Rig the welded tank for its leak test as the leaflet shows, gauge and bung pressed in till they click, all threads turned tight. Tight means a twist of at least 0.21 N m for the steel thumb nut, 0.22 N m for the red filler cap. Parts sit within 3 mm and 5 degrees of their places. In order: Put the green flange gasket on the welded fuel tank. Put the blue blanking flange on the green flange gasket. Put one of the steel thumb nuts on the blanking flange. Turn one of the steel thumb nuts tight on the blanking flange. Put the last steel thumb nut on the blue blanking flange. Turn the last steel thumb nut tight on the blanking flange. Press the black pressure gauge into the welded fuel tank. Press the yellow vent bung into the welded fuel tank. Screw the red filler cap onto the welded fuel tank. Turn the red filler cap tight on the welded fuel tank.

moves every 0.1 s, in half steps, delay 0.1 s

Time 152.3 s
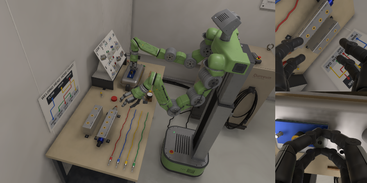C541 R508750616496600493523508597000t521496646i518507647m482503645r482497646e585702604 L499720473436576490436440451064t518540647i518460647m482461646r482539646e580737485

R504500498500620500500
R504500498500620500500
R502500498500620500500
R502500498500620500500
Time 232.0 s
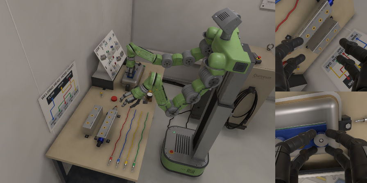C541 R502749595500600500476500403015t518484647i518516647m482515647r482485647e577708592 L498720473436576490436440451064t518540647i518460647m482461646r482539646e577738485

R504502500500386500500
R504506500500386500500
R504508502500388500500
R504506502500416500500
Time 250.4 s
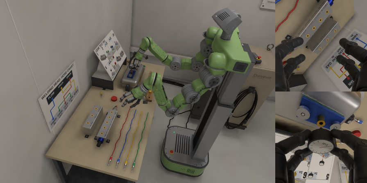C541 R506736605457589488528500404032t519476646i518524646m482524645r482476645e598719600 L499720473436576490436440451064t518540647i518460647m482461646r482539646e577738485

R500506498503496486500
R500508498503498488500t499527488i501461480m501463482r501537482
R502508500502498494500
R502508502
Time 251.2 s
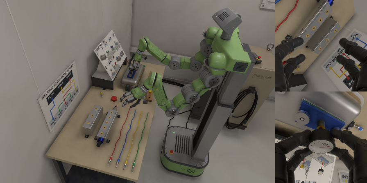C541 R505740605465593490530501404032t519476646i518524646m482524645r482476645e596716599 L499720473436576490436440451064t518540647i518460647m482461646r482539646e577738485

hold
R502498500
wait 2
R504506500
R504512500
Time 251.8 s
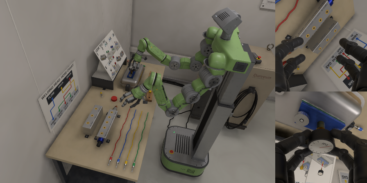C541 R505741605464593489530500405032t519476646i518524646m482524645r482476645e596717599 L499720473436576490436440451064t518540647i518460647m482461646r482539646e577738485

R502518500
R502518500
R504520500
R504526500
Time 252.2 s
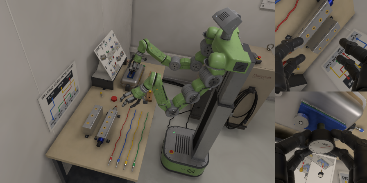C541 R505743605464593489530501405032t519476646i518524646m482524645r482476645e596718599 L499719473436576490436440451064t518540647i518460647m482461646r482539646e577738485

R502528500
R502532500t500527488m500462482r500538481
hold
hold
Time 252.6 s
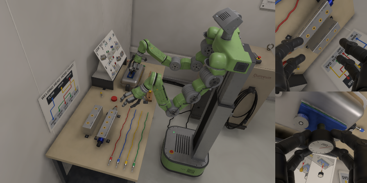C541 R505743605463592490530501405032t519476645i518524645m482524645r482476645e597719599 L499719473436576490436440451064t518540647i518460647m482461646r482539646e577738485

R504516500
R504502500
R504496500
R504492500
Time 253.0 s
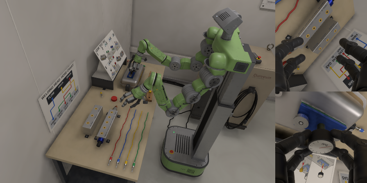C541 R505743605464593489530501405032t519476645i518524645m482523645r482476645e596718599 L499720473436576490436440451064t518540647i518460647m482461646r482539646e576738485

hold
hold
hold
hold
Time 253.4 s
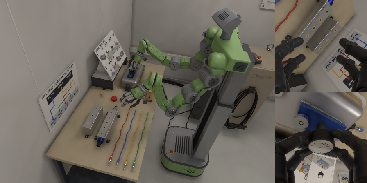C541 R505743605464593489530500405032t519476645i518524645m482523645r482476645e596718599 L498720473436576490436440451064t518540647i518460647m482461646r482539646e576738485

R504498500
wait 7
Rt499520493i500471488m500472489r500528489
R504496500t500506499i500491498m500491498r500509498
R504494500t500499500i500501500m500500501r500500501
R504494500t500499500i500501500m500501500r500499500
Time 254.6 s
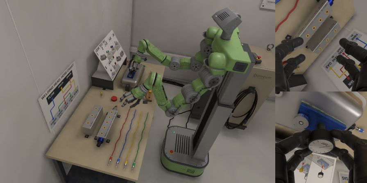C541 R505743605464593489530500405034t519475646i518524646m482524646r482475646e596718599 L498720473436576490436440451064t518540647i518460647m482461646r482539646e577738485

Rt500499499i500501499m500501499r500499499
Rt500499499i500502499m500502499r500499499
Rt500494500i500507500m500506500r500495500
Rt499493501i500508501m500508501r500493501
Ri500506501m500506501
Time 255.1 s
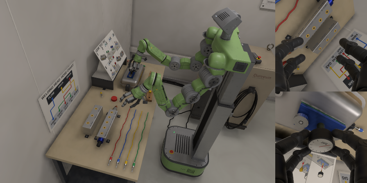C541 R505742605464593489530500405041t519472646i518528645m482528645r482472646e596718599 L498720473436576490436440451064t518540647i518460647m482461646r482539646e577738485

hold
Rr500499500
hold
hold
R502478500
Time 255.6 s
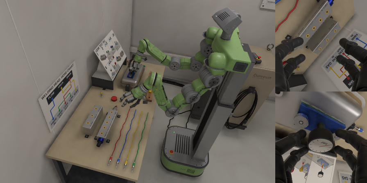C541 R505742605464593489530500405052t518466647i518534646m482533646r482466647e596718599 L498720473436576490436440451064t518540647i518460647m482461646r482539646e577738485

R504462498
R519468485500502500500
R540490468500506500500
R561512449500524498500
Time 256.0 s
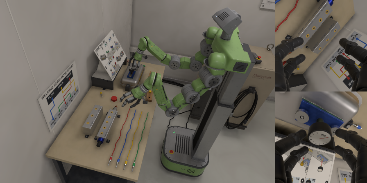C541 R507737604464593489529500404052t518466647i518534646m482533646r482466647e596716599 L498720473436576490436440451064t518540647i518460647m482461646r482539646e577738485

R575528434500542494500
R580540428500558494500
R580550428500566496500
R573548431500570500500
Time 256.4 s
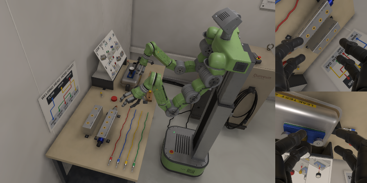C541 R522743590464593502497501400052t518466647i518534646m482534646r482466646e611727588 L499720473436576490436440451064t518540647i518460647m482461646r482539646e577738485

R573550433500570502500
R575552434502566504500
R573554435502558506500
R561548447502540506500
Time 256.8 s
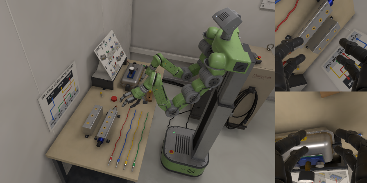C541 R535752578466593517456501410052t518466647i518534646m482534646r482466646e621733582 L498720473436576490436440451064t518540647i518460647m482461646r482539646e576738485

R544538464500522502500
R525526481500508500500
R510514492
hold
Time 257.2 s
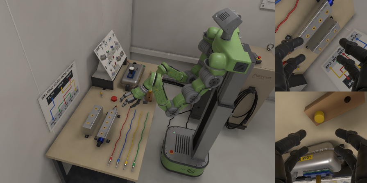C541 R544760569468591525439500421052t518466647i518534646m482534646r482466646e628738580 L499720473436576490436440451064t518540647i518460647m482461646r482539646e576738485

R502500500
hold
hold
R504514504t500503500i500497500m500498500r500503500
R504530506t500505500i500495500m500495500r500505500
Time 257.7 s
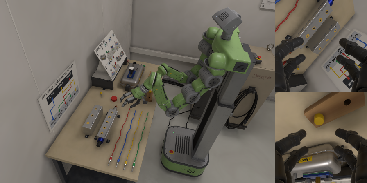C541 R544761569468591525439500421052t518466647i518534646m482534646r482466646e628738580 L499720473436576490436440451064t518540647i518460647m482461646r482539646e576738485

R504538506t500505500
R504534504t500505500i500495500m500495500r500505500
R502528502t500505500i500495500m500495500r500505500
R502520500t500504499i500495499m500495499r500505499
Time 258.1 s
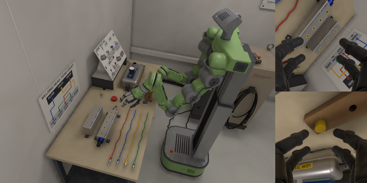C541 R545768570468591525439500421042t518471647i518529647m482529646r482471646e630742581 L499720473436576490436440451064t518540647i518460647m482461646r482539646e576738485

R502512500t500512496i500483495m500483495r500517495
R504508502t500502500i500497500m500497500r500503500
Rt500498501i500503501m500503501r500497501
hold
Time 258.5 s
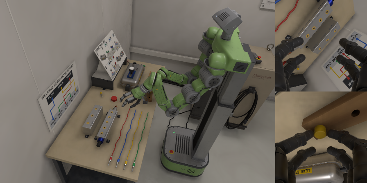C541 R545771570468591525439500421021t518481644i518517644m482517644r482482644e631743581 L499720473436576490436440451064t518540647i518460647m482461646r482539646e576738485

Rt500497501m500504501r500496501
hold
Rt500502500i500498500m500498500r500502500
Rt500505500i500496500m500496500r500504500
Rr500504500
